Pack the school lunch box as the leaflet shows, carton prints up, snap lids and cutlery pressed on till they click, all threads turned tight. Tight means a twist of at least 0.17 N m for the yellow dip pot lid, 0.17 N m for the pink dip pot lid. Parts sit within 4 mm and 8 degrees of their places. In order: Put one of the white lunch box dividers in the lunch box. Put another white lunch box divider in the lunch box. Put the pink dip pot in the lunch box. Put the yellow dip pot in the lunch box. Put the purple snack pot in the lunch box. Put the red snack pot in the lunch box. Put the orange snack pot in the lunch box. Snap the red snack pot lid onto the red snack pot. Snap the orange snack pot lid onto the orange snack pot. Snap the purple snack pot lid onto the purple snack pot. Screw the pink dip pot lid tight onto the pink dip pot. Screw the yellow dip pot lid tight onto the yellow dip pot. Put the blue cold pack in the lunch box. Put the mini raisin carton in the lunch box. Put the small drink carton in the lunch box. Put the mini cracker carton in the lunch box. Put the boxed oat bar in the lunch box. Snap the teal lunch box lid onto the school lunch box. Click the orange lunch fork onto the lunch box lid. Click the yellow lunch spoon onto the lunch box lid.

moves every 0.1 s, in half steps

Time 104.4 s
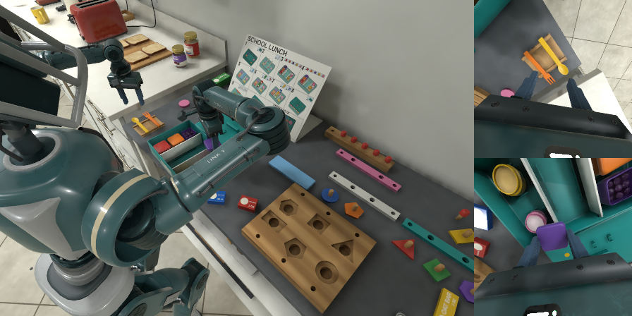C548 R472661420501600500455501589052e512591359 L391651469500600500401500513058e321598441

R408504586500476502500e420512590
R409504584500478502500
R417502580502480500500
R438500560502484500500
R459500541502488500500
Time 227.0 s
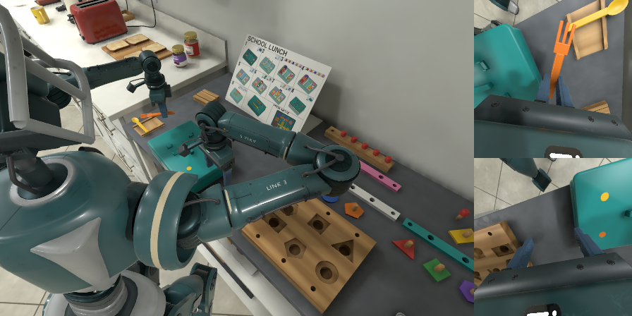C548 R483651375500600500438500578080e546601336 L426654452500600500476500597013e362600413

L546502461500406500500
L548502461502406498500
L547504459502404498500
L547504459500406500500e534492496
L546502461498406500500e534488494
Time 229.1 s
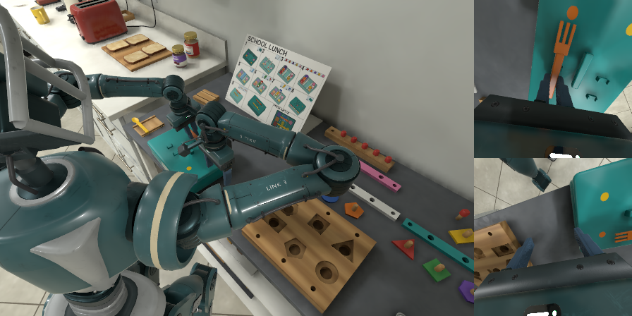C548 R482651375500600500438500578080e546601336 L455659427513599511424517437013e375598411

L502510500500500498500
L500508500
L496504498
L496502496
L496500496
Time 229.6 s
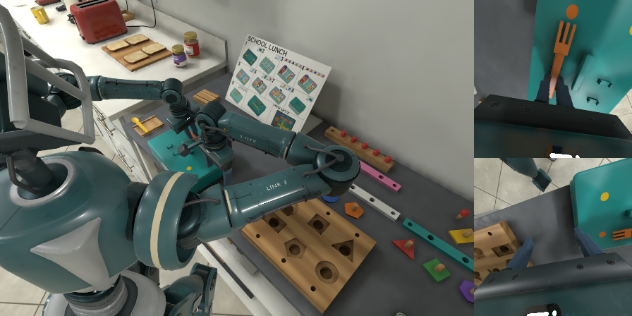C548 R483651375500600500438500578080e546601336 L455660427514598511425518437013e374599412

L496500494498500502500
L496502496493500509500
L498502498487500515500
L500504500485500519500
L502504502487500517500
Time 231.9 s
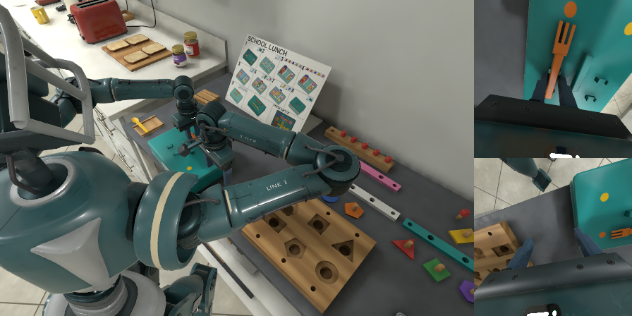C548 R483651375500600500438500578080e546601336 L455663427500600500423500436023e383601410

L500478500
L492456505e490470499
L456462525500498500500
L415484546500496500500
L392494561500496500500
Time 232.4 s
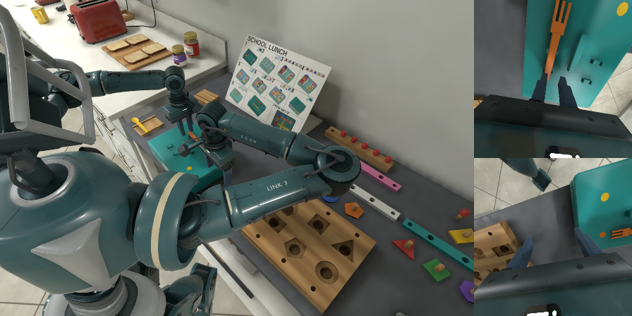C548 R483651375500600500438500578080e546601336 L446656431500600500424500435023e374597411

L384494564500496500500e404496510
L386494562498496502500e410494502
L386494562498496502500e418496497
L386496562500496500500e419500493
L386502564500496500500
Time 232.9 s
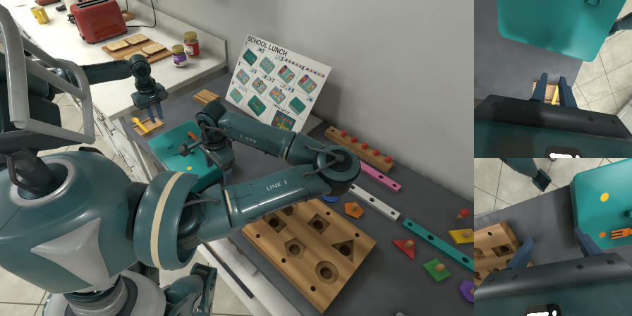C548 R483651375500600500438500578080e546601336 L415654448500600500427500432023e349597412

L398524557
L411546548500498502500
L440556532
L467550518
L488530507
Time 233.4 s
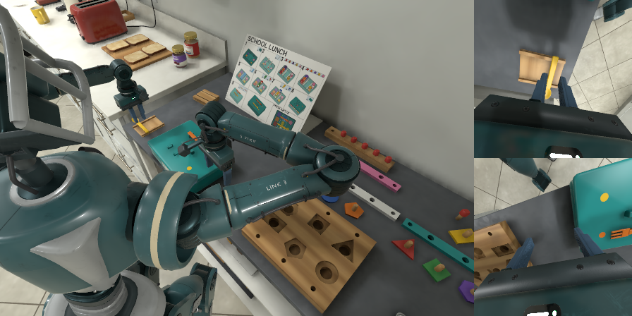C548 R482651375500600500438500578080e546601336 L395664459500600500428500431023e339603410

L498510502
hold
hold
L500500500
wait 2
L500528502500500500507e502506500
L498554504
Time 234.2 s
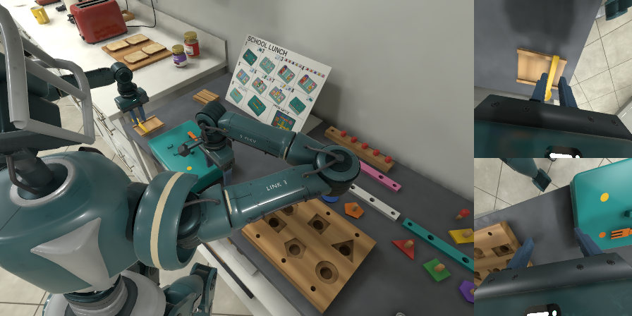C548 R483651375500600500438500578080e546601336 L395668460500600500428500431026e339604410

L498558502
L500540500
L500522500
hold
hold
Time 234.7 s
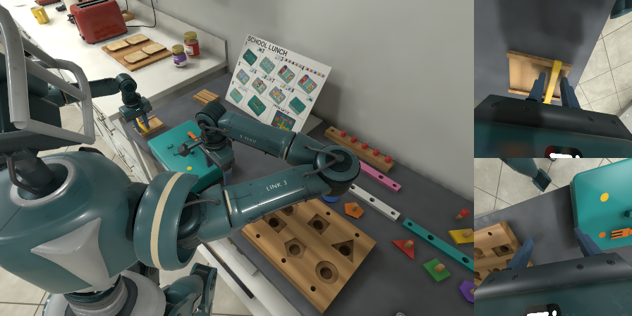C548 R483651375500600500438500578080e546601336 L394678460500600500428500431030e340609411

hold
L500500500500500500477
hold
hold
hold
hold
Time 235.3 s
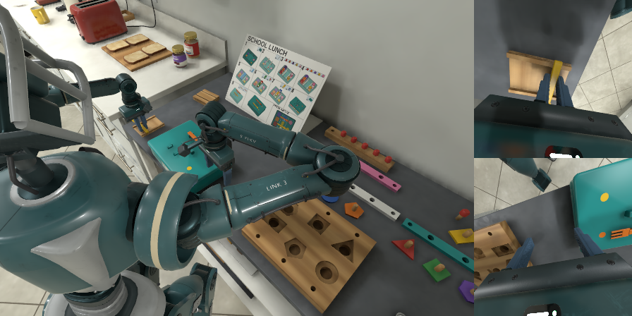C548 R483651375500600500438500578080e546601336 L394678460500600500428500431013e340609411

hold
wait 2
L500484500
L500466500
L500450500
L504440496
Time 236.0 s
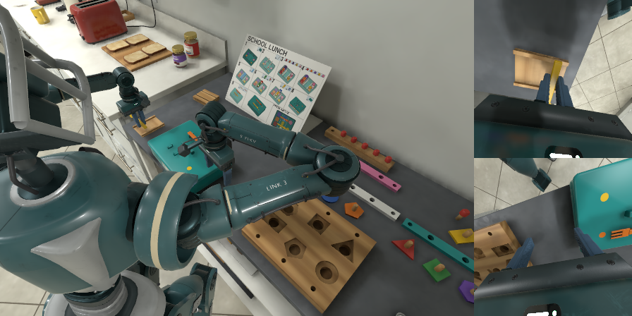C548 R483651375500600500438500578080e546601336 L394670460500600500428500431013e339606410

L517422483e498458496
L532412466500506500500e502450496
L537432457500534500500
L537464457498566500500
L538488461498584500500
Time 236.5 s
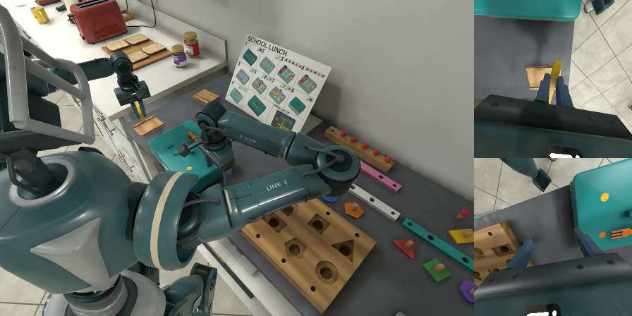C548 R482651375500600500438500578080e546601336 L403653450500600500409500459013e340597410

L539500459498592500500e514498503
L539504457498592500500
L537502457500592500500
L537502457500592500500
L537502459498592500500e520502505
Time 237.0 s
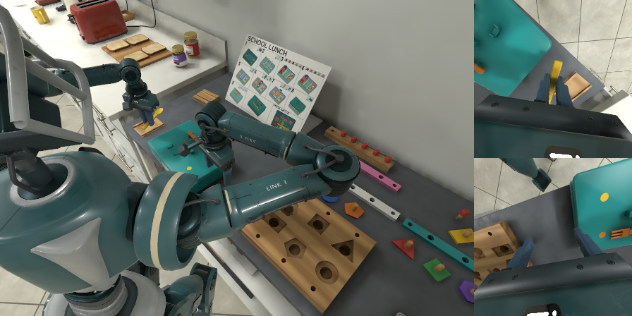C548 R482651375500600500438500578080e546601336 L413654439500600500409500542013e343598411

L539502457498592500500e522500505
L539502457500592500500e524500504
L539502457500594500500e524504504
L537502459498594500500e526504504
L537502457498592500500e528504504
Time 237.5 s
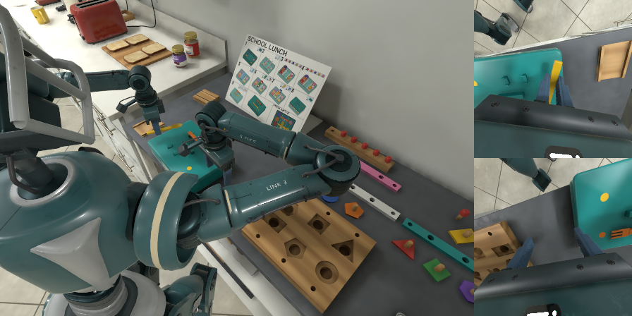C548 R483651375500600500438500578080e546601336 L424655428499600500474500597013e350599412

L539502457500592498500e530506504
L539502457500594498500e528502502
L537504459500592500500
L536502462500588500500
L536502462500584500500
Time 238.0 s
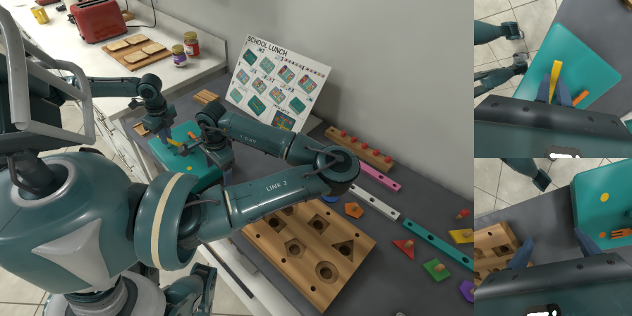C548 R483651375500600500438500578080e546601336 L433655418500600500549500587013e358600413

L528500470500566500500
L519500479500546500500
L509502489500524500500
hold
L500500500
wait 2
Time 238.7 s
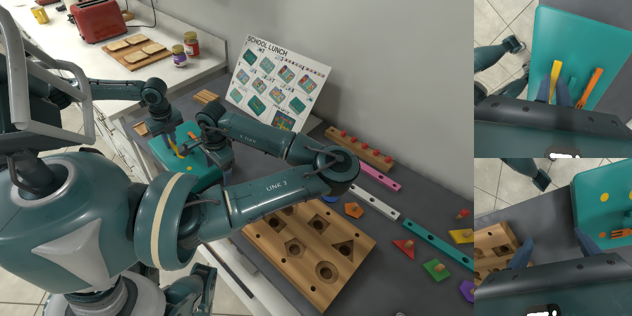C548 R483651375500600500438500578080e546601336 L438656413500600501577500564013e363601413

L502512500511502485500
L506524500522502472500e454506501
L504524500517500479500
L502516500505500492500
L502512500
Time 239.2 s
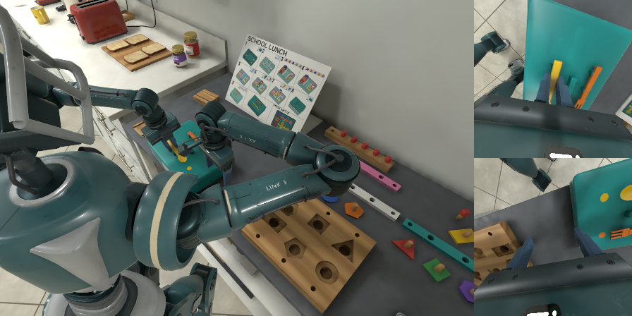C548 R482651375500600500438500578080e546601336 L439660413513598511576482562013e357603413

L500508500
L496504498
hold
L494504496
hold
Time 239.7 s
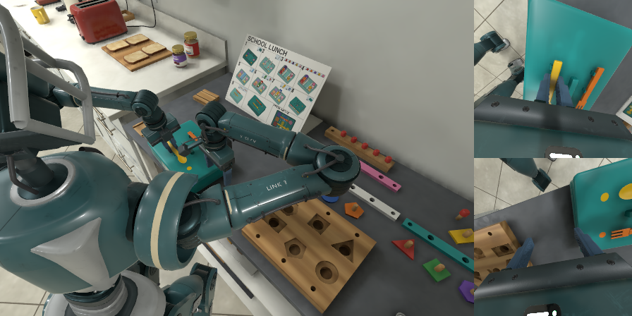C548 R483651375500600500438500578080e546601336 L438661413514598511576482563013e356603413

L494504496495502508500
L496504496487502517500
L500504500485500519500
L502506502487500517500
L502508502493500511500
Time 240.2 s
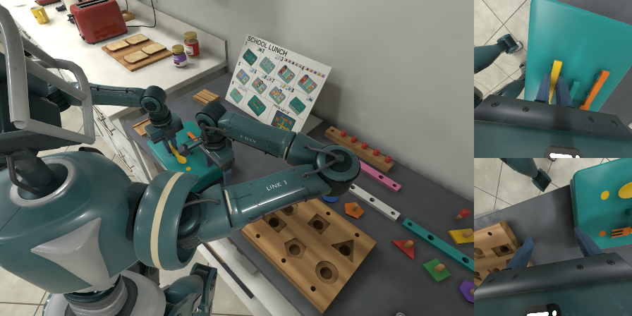C548 R483651375500600500438500578080e546601336 L438661413503600502577496563013e362603413

L502512502
L502516502
L500520502
L500522502
L500526502
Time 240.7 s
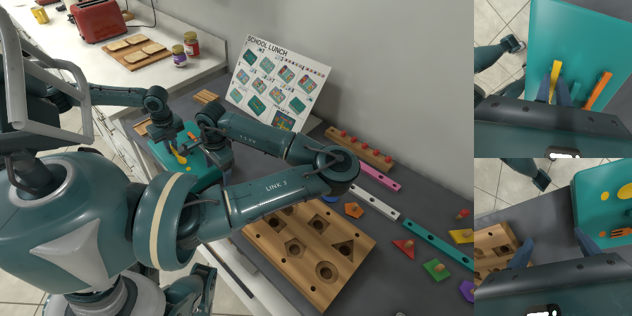C548 R482651375500600500438500578080e546601336 L438662412501600499577500563013e363604413

hold
hold
L502514502500500502510
L502504502
L502502502
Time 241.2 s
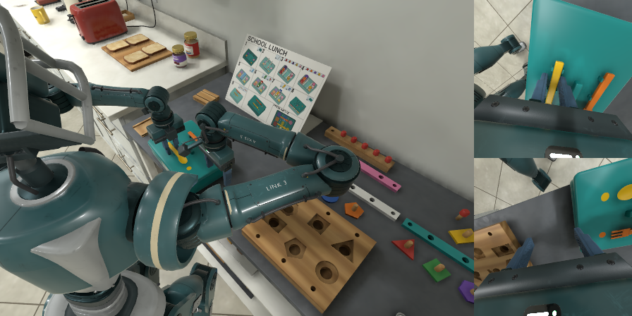C548 R483651375500600500438500578080e546601336 L438663413500600499577501563022e363604413

L500498500502500500500
L500498500
hold
hold
hold
L500476500
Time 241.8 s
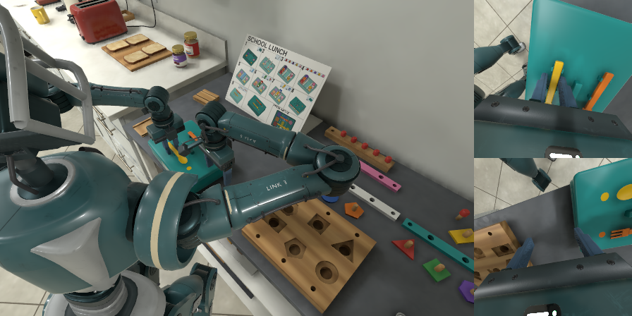C548 R483651375500600500438500578080e546601336 L438662413500600500577500563023e363604413

L496452496500502500500
L474434472500510500500
L452428447500518500500e456458495
L440424436500522500500e447454491
L440426436498522500500
